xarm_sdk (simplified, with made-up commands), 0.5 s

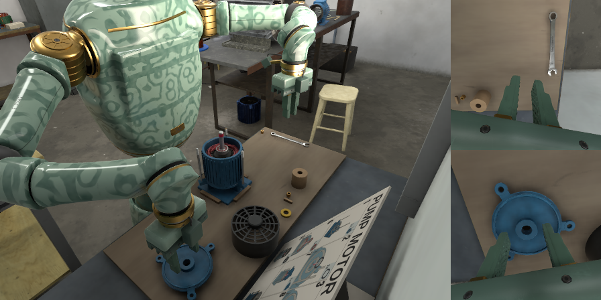R 506 -306 62, -1 -1 -100, -8 100 -1, 45. L 458 180 153, 0 0 -100, 25 97 0, 17. Base. Camera 802 -494 553, -54 60 -58, 77 64 -5
right.set_servo_cartesian([506.1, -305.6, 61.5, -179.6, -0.4, -175.4])
right.set_gripper_position(348)
left.set_servo_cartesian([458.4, 179.7, 153.1, -179.9, 0.2, 165.4])
left.set_gripper_position(135)
base.move(0.0, 0.0, 0.0)

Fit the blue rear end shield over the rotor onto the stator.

right.set_servo_cartesian([506.8, -304.2, 40.4, -180.0, 0.0, -175.4])
left.set_servo_cartesian([458.4, 179.5, 153.1, -179.9, 0.2, 165.4])
base.move(0.0, -0.1, 0.0)
